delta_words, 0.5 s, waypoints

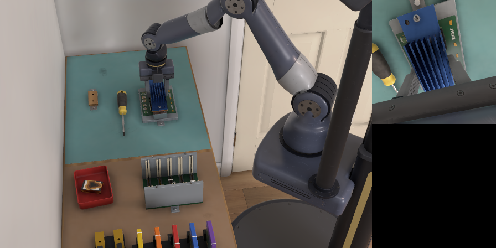R -96 1188 1404, -1 100 0, 99 1 15, 50. Base. Camera 1245, 0 69 72, 100 0 0

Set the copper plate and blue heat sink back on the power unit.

R down 4 away 1 close 10 B500500500
